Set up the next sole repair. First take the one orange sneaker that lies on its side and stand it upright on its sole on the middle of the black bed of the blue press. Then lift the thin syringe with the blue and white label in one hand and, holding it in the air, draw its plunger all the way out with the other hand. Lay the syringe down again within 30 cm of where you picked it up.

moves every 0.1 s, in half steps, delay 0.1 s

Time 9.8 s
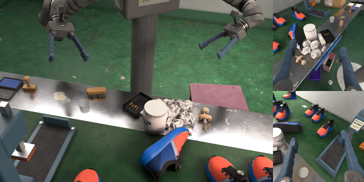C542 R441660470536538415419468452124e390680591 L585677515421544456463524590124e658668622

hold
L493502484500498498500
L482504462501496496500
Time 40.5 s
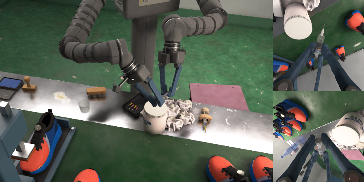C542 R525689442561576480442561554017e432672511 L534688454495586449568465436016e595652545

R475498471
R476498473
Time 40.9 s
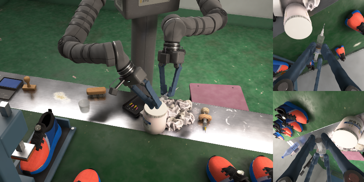C542 R522689439561576480442561554017e431671510 L534688454495586449568465436016e595652545

R488498488
hold
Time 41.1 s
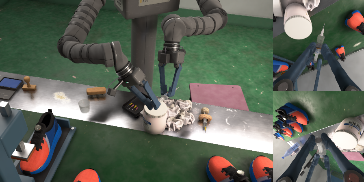C542 R522689438561576479442561554017e431671510 L535688454495586449568465436016e595652545

hold
R493498493500502500525
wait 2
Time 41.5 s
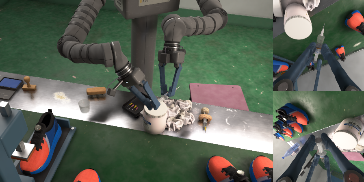C542 R522689438561576479442561555017e431671510 L535688454495586449568465436016e595652545

hold
R498500498
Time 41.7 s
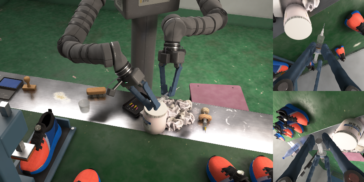C542 R521689438561576479443561555042e431671510 L535688454496586449568465436016e595652545

hold
R498498502 L500502500
R484480507 L508508499502498502500
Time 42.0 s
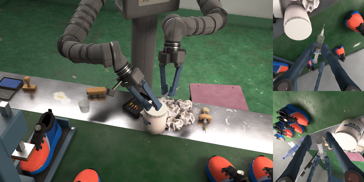C542 R521689438561576479443561555042e431671510 L535688454496586449568465436016e595652545

R467458513 L518516501503496505500
R450434518 L535526500506492509500
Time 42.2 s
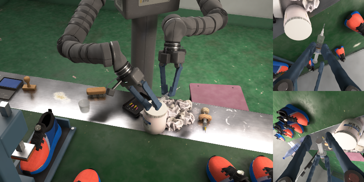C542 R519687438561576479443561555042e428669511 L536689454496586449569466436016e596653545

R442418520 L549536500510488514500
R439410522 L567550500515484517500
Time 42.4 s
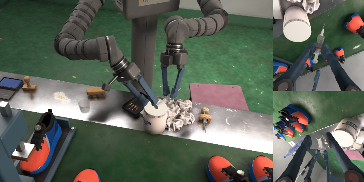C542 R515681440561576478443561555042e424666511 L539691455494587451571469437016e599655546

R441406522 L579560500519482522500
R446406521e465452500 L589570499520480524500
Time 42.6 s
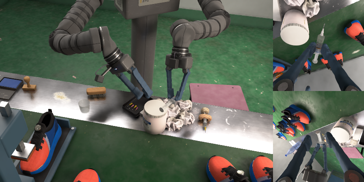C542 R509673442561576478443561555042e419661511 L545696455492589455576476440016e602657548

R450410518e472454499 L591576500520478524500
R459422515e478460498 L580584498517480521500
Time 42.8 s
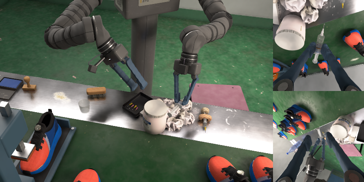C542 R505666443561576478443561555042e418659511 L551701454489591459580484442016e604658549

R465438512 L564588495513484517500
R478460508 L538594492508490510500
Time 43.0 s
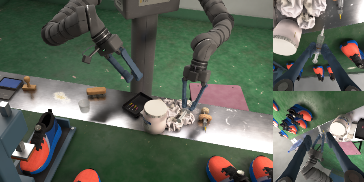C542 R501659445561576478443561555042e416655511 L559708454484592464585493447016e607661552

R487478504 L520598489505494505500
L504594489
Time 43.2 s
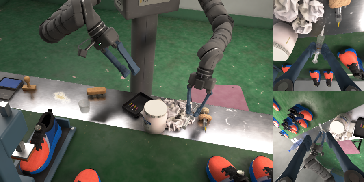C542 R499654446561576478443561555042e414652511 L564719453482593467587499450016e605665553

L498588489500498500500
R500500500 L495572491
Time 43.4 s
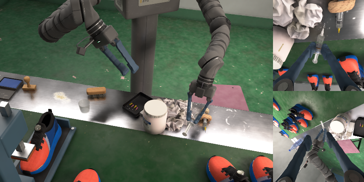C542 R498653446561576479443561555042e414652511 L564728452481593467587500451016e602668553

L495558493
L497538495
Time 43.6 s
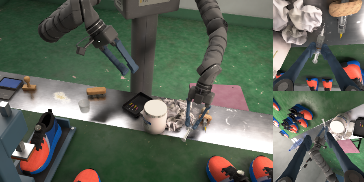C542 R498653446561576479443561555042e414652511 L564733452481593467587500451016e600669553

L498526498
L498514498
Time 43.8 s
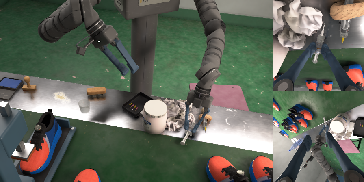C542 R498653446561576479443561555042e414652511 L563737451482593467587500451016e598670553

hold
hold
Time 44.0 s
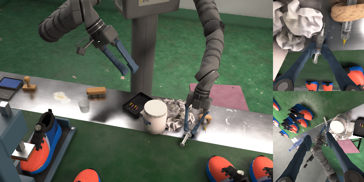C542 R498653446561576479443561555042e414652511 L563739451482593467587500451016e597670553

hold
L500500500500500500514
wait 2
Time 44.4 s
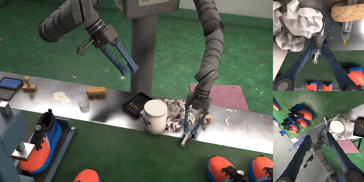C542 R498653446561576479443561555042e414652511 L563739451482593467587500451016e597670553

hold
hold
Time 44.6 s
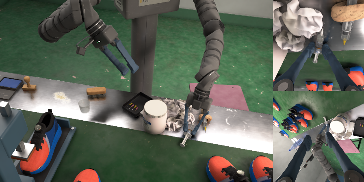C542 R498653446561576479443561555042e414652511 L563739451482593467587500451030e597670553

hold
L500496500
L502486502
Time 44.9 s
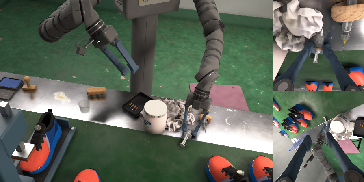C542 R498653446561576479443561555042e414652511 L563739451482593467587500451030e597670553

L505470507500500500511
L506450511
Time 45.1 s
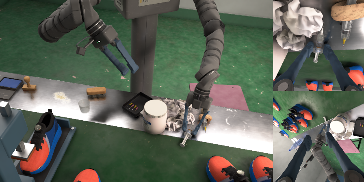C542 R498653446561576479443561555042e414652511 L564736452482593467587500452030e599670553

L508434514500500500526
L507418516
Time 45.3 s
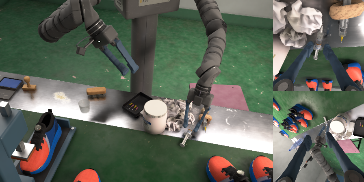C542 R498653446561576479443561555042e414652511 L564731453482593467588500452037e602669554

L509408516500500500533
L511402518e543464499
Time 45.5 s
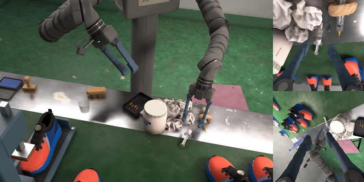C542 R498653446561576479443561555042e414652511 L565723454482592466588499452070e606668554

L509404518
L509414516
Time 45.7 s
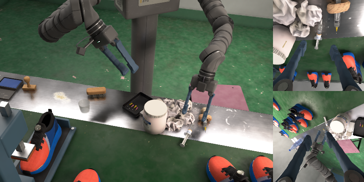C542 R498653446561576479443561555042e414652511 L566714456482592466588499452070e610664554

L506430513
L505456509
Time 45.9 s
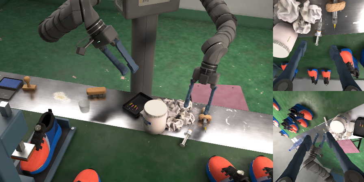C542 R498653446561576479443561555042e414652511 L567707457482592466588499452070e612661554

hold
hold
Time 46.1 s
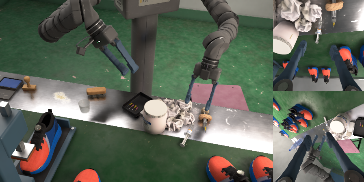C542 R498653446561576479443561555042e414652511 L567704458482592466588499452070e613660554

hold
hold
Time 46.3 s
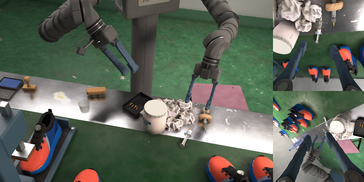C542 R498653446561576479443561555042e414652511 L567704458482593467588500452070e613660554

hold
hold
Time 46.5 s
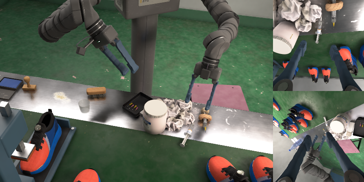C542 R498653446561576479443561555042e414652511 L567704458482593467588500452070e613660554

hold
hold
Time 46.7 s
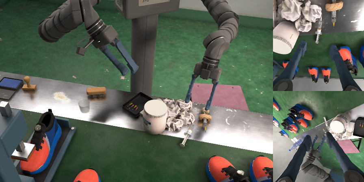C542 R498653446561576479443561555042e414652511 L567704458482593467588500452070e613660554

hold
hold
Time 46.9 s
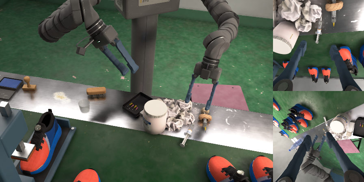C542 R498653446561576479443561555042e414652511 L567704458482593467588500452070e613660554

done
